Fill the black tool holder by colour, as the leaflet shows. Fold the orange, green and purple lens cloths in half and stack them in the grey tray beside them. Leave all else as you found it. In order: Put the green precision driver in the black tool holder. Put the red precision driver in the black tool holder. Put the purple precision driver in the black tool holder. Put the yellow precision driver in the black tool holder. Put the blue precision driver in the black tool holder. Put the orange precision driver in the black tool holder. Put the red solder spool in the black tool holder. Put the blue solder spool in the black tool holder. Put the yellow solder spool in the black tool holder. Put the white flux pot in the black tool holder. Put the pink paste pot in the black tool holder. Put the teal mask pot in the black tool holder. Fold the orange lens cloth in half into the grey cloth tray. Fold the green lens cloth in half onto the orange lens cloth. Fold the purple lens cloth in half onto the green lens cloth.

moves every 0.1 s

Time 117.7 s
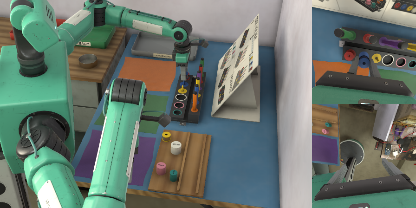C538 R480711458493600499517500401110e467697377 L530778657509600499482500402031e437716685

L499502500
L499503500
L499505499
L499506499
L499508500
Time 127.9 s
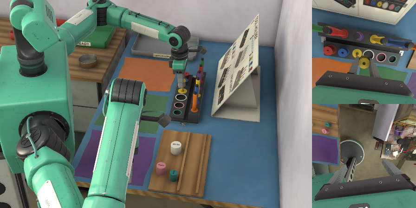C538 R480711458493600499517500401110e467697377 L527774640508600498482499402030e440715684

L503507516
L501507509
L500505505
hold
hold
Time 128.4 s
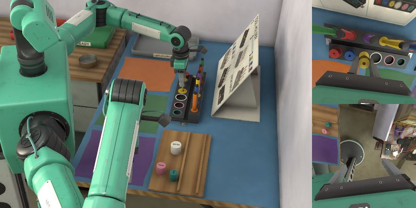C538 R480711458493600499517500401110e467697377 L528778645508600498482500402030e439716684

hold
hold
hold
L499499499
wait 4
L499500499
L499503499
L499505499
L499506500
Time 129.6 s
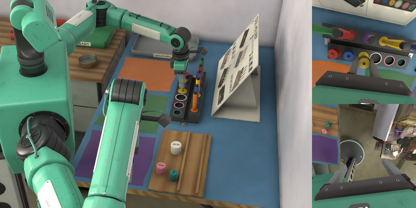C538 R480711458493600499517500401110e467697377 L528779644508600498482500402030e439716684

L499506500
L499508500
L499509500
L499510500
L499509500
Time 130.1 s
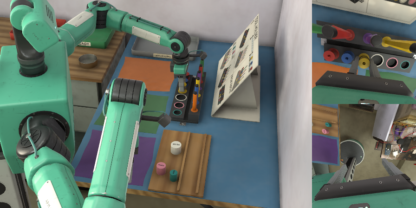C538 R480711458493600499517500401110e467697377 L528784644508600498482500402030e439718684

L499506500
L499503499
L499501499
hold
hold
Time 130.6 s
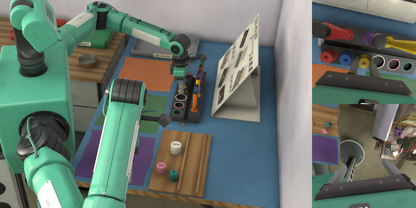C538 R480711458493600499517500401110e467697377 L528786644508600498482500402030e439719684

L499499500500500500508
hold
hold
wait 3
L499495500
L499489500
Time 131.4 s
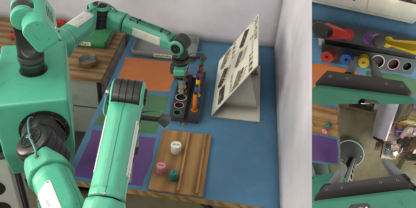C538 R480711458493600499517500401110e467697377 L528785644508600498482500402038e439719684

L498481499
L497475497500499499500
L497475489501497497500e499491501
L497480479501494496503e504492499
L497487467501491494500e508497497
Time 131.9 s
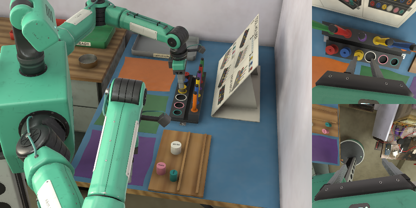C538 R480711458493600499517500401110e466696377 L527774638513599500488502401041e439715684

L496493458502488492500e513499495
L495496452502487491500e517502493
L495497451502486491503e524504489
L495497451502486490500
L495498451502486490500
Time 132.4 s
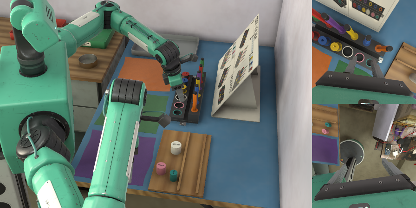C538 R480711458493600499517500401110e467697377 L525773613529595510513506401044e449716680

L495497451502486491500
L494497451502485491503
L494498451502485490500e545506466
L494497451502486490500
L495496451502486491500
